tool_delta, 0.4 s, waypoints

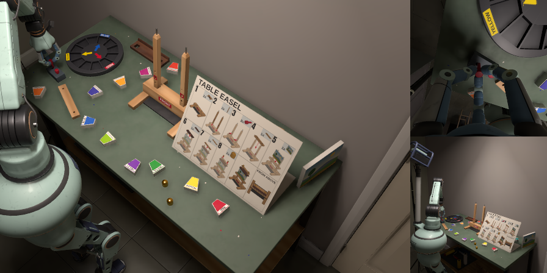R -640 1230 1264, 0 100 3, 71 2 -70, 9, tips 0 -12 146, 12 7 146, -11 6 146. Base. Camera 1304, 0 81 58, 100 0 0

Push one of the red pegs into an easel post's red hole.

R559559471519519493491t500514493i482490488m518490488 B500500500
